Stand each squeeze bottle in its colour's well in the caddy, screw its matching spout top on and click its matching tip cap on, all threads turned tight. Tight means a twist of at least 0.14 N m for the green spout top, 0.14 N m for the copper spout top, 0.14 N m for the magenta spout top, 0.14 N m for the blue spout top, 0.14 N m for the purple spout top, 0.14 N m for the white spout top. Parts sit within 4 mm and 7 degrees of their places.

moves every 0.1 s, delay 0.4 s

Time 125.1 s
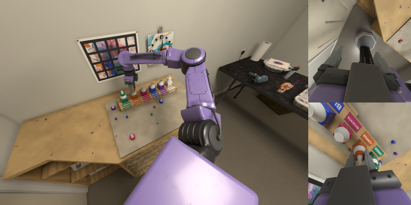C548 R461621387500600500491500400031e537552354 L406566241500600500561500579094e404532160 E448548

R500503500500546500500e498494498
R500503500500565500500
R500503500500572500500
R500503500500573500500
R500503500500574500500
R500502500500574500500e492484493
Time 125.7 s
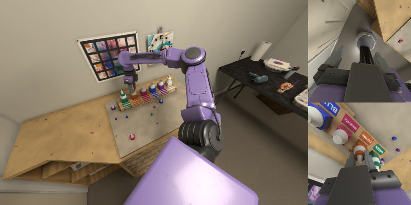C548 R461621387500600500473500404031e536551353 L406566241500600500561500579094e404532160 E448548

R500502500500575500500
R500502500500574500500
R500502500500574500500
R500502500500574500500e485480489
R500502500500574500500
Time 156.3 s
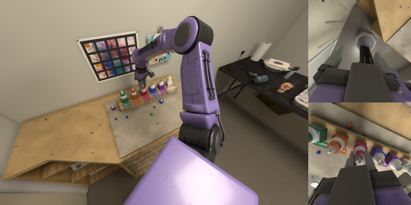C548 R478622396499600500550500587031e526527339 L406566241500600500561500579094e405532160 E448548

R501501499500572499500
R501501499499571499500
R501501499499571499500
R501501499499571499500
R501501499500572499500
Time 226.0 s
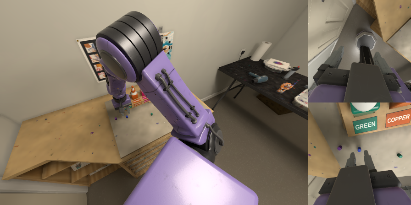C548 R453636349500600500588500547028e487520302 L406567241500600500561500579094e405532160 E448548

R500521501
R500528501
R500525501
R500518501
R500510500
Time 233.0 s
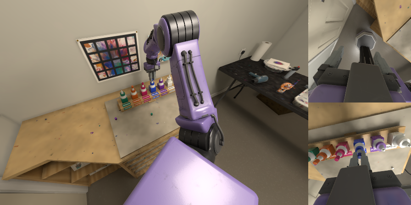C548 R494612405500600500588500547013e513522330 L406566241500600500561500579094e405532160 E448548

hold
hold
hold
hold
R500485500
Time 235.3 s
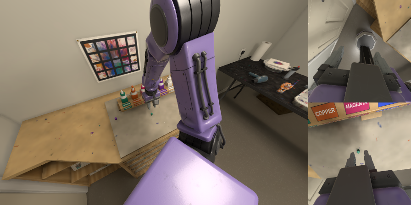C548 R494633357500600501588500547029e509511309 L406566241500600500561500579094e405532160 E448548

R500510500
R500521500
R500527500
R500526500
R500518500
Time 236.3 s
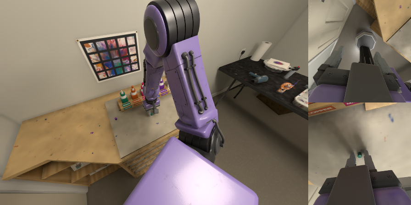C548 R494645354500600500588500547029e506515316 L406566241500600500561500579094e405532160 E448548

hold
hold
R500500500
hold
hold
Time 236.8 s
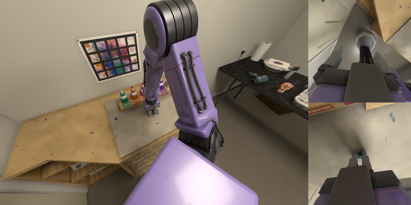C548 R494646354500600500588500547013e505516317 L406566241500600500561500579094e405532160 E448548

R498486501
R494471503
R483458508
R471453513
R460454519
R453457523
R449462525
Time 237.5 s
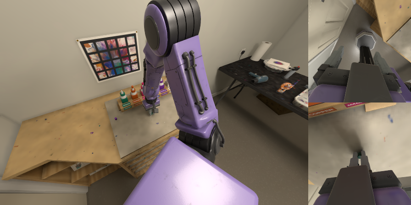C548 R493642354500600500588500547012e506514314 L406566241500600500561500579094e405532160 E448548

R448465525
R447467525
R446468526
R445471527e477517512
R445475527
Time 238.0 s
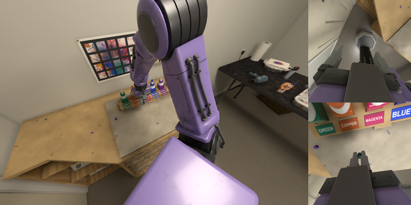C548 R478624362500600500588500547012e504512306 L406566241500600500561500579094e405532160 E448548

R452482523
R461489518
R474494512
R484497508
hold
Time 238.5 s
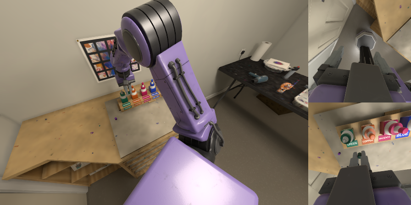C548 R456612373500600500588500547012e495518310 L406566241500600500561500579094e405532160 E448548

hold
hold
hold
R501504501
R501508501
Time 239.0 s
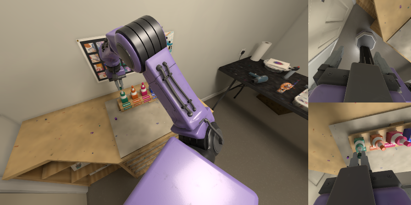C548 R445609378500600500588500547012e490523314 L406566241500600500561500579094e405532160 E448548

R502511501
R501512500
R500510500
R500509500
hold
hold
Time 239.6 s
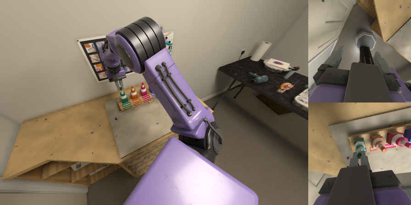C548 R445611378500600500588500547012e490524315 L406566241500600500561500579094e405532160 E448548

hold
hold
R500506500
R500509500
R500512500
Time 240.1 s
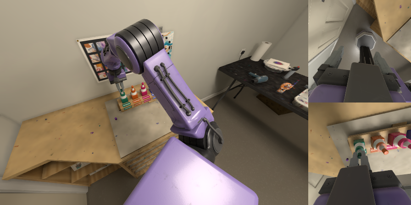C548 R445614378500600500588500547012e489525316 L406566241500600500561500579094e404532160 E448548

R500513500
R500515500
R500516500
hold
R500515500
R500511501
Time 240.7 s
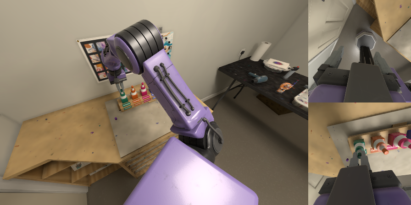C548 R444614379499600501588500547012e489525317 L406567242500600500561500579094e404532161 E448548

R500506500
R500500500
R500494500
R500493500
hold
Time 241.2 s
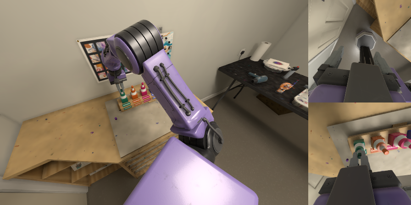C548 R444614379499600501588500547012e489525317 L406567242500600500561500579094e404532161 E448548

hold
hold
hold
hold
R500503500
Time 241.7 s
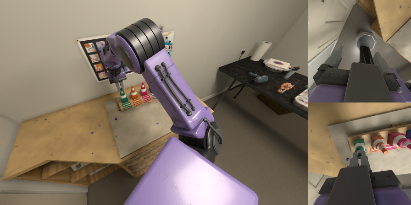C548 R445613378500600500588500547012e490524315 L406566241500600500561500579094e405532160 E448548

R500506500
R500506500
R500504500500500500516
hold
hold
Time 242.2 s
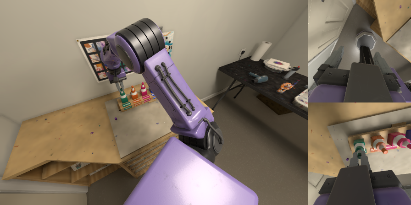C548 R445613378500600500588500547012e490524315 L406566241500600500561500579094e405532160 E448548

hold
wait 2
R501485500
R500473497
R496475484
R491489468
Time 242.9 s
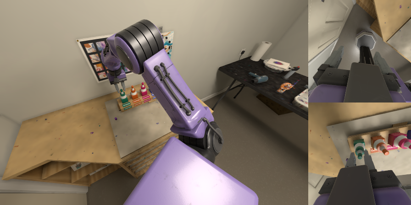C548 R445614378500600500588500547028e489525316 L406566241500600500561500579094e405532160 E448548

R487509455
R485522449e489496468
R485534448e489499474
R486540450e491501483
R487546454e494503496
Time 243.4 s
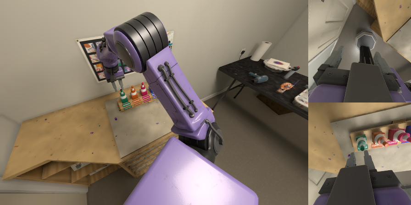C548 R443608372500600500588500547028e491522312 L406566241500600500561500579094e404532160 E448548

R489549459e490508500
R492548468
R494543477
R496529487e492510506
hold
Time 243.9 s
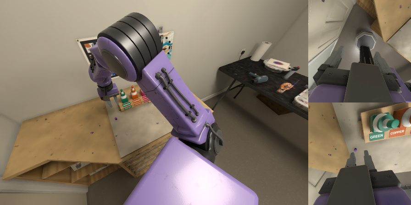C548 R437622352500600500588500547028e487521303 L406566241500600500561500579094e405532160 E448548

hold
hold
hold
R500500500
R500506500
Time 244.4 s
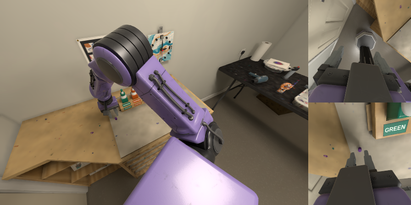C548 R435636345500600500588500547028e483525304 L406566241500600500561500579094e405532160 E448548

R501516501
R501524501
R501527501
R500522501
R500515500
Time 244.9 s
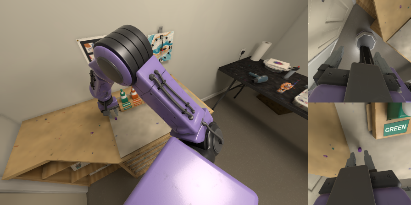C548 R435637345500600500588500547028e483525305 L406566241500600500561500579094e405532160 E448548

hold
hold
hold
R500500500500500500472
hold
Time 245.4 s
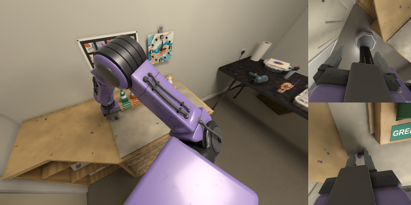C548 R435645345500600500588500547028e480530307 L406566241500600500561500579094e405532160 E448548

hold
hold
hold
hold
R505489503
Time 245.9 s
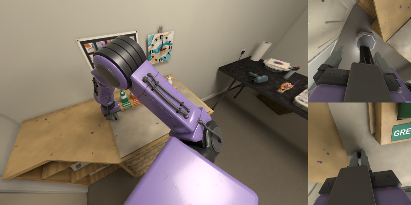C548 R435646345500600500588500547012e480530307 L406566241500600500561500579094e405532160 E448548

R513477508
R528468518
R543467527
R553469535
R557471539
R558472540
R558473540
R557473541
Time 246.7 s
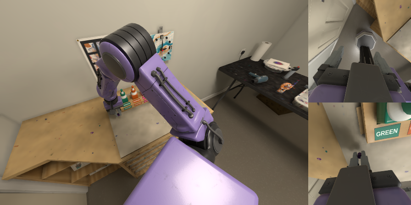C548 R442637350500600500588500547012e486524308 L406566241500600500561500579094e405532160 E448548

R558474541
R557475543
R557476544
R556477545
R556478546
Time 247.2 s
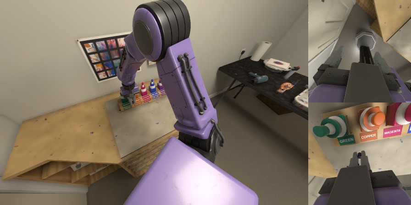C548 R465626366499600500588501547012e503516314 L406566241500600500561500579094e405532160 E448548

R554478548
R553479550
R551481553
R546484554
R534490551
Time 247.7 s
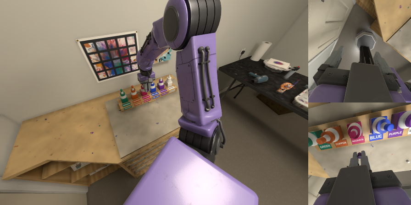C548 R488616384499600500588501547012e517514320 L406566241500600500561500579094e405532160 E448548

R520496544
R509500532
R503501520
hold
hold
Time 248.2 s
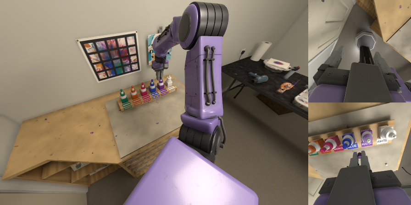C548 R508608405500600499588501547012e527519330 L406566241500600500561500579094e404532160 E448548

R500500501
hold
hold
hold
hold
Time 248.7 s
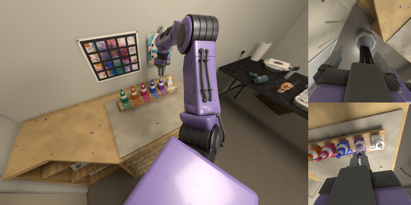C548 R511609413500600500588500547012e527524336 L406566241500600500561500579094e405532160 E448548

R500503499
R500508499
R501511499
R500511500
R500509500
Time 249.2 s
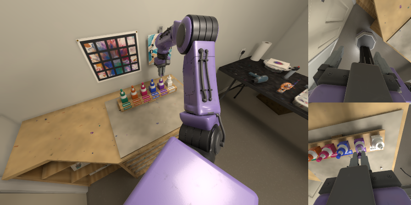C548 R511609414500600500588500547012e527525336 L406566241500600500561500579094e405532160 E448548

R500508500
hold
R500503500
hold
hold
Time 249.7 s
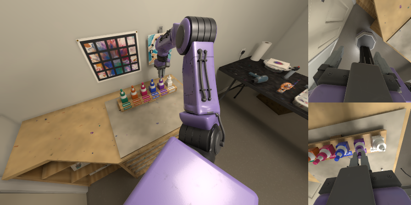C548 R511613413500600500588500547012e527525337 L406566241500600500561500579094e405532160 E448548

R500505500
R500509500
R500511500
R500513500
R500515500
R500516500
hold
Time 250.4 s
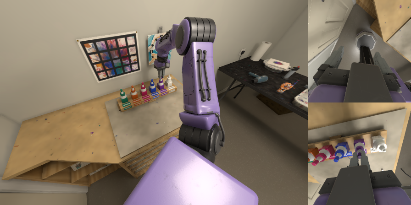C548 R511613414500600501588500547012e526526338 L406566242500600500561500579094e405532160 E448548

hold
R500511500
R500506500
R500500500
R500495500
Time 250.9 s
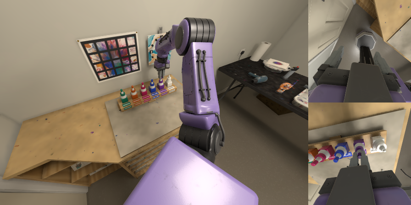C548 R511614415500600502588499547012e526526339 L406566242500600500561500579094e404532161 E448548

R500494500
hold
R500495499
hold
hold
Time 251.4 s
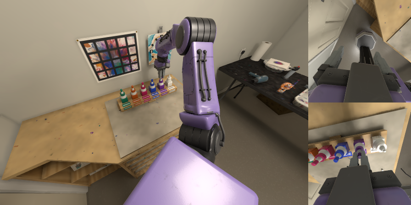C548 R511613413500600500588500547012e526526337 L406566241500600500561500579094e405532160 E448548

hold
R500503500
R500505500
R500505499
R500503500500500500516
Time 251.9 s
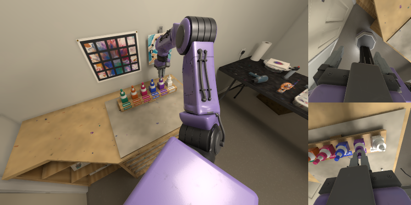C548 R511612413500600500588500547012e527525337 L406566241500600500561500579094e405532160 E448548

hold
hold
hold
hold
hold
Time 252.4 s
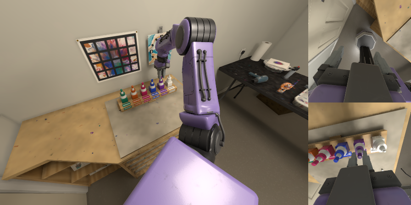C548 R511614414500600500588500547028e526526338 L406566241500600500561500579094e405532160 E448548

R500485499
R503473497
R515476489
R530492479
R543511470e520482480
R550522466e512483480
R552528465e501485482
R552529464e492489486
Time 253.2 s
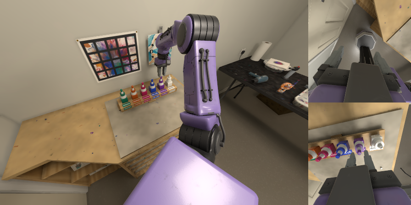C548 R512608413500600500588500547028e528523335 L406566241500600500561500579094e405532160 E448548

R551529464e489493490
R552530464e488497495
R552530464e491500499
R552530465e496502503
R552530465e502504506
